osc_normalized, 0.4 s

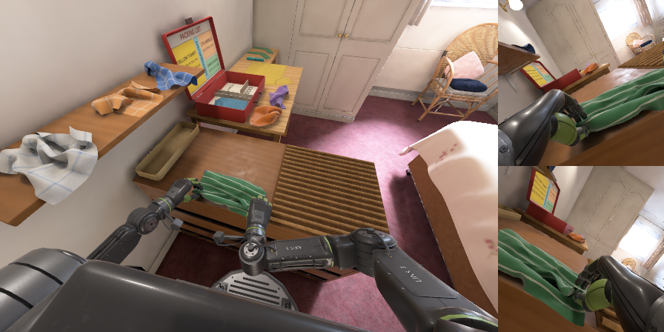R 385 60 726, 55 13 -83, 84 -8 54, 11, tips 15 34 125, 21 60 125, 4 60 126, -13 60 122, -28 62 109. L 402 291 728, 50 -25 -83, -84 9 -53, 11, tips 15 -34 124, 21 -60 125, 4 -60 125, -12 -58 122, -27 -65 110. Base. Head 12 50. Camera 95 18 1314, 63 13 -77, 21 -98 0

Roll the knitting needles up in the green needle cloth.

[0.000, -0.002, -0.005, -0.005, 0.014, 0.001, 0.63, -0.001, -0.020, 0.000, -0.002, 0.022, -0.001, 0.000, 0.018, -0.001, 0.000, 0.023, 0.000, 0.001, 0.026, 0.000, 0.000, 0.000, 0.000, 0.000, 0.000, 0.000, 0.63, -0.001, 0.016, -0.001, 0.000, -0.018, 0.000, 0.000, -0.021, -0.001, 0.001, -0.020, 0.000, -0.008, -0.013, -0.001, 0.000, 0.000, 0.000, 0.000, 0.000]
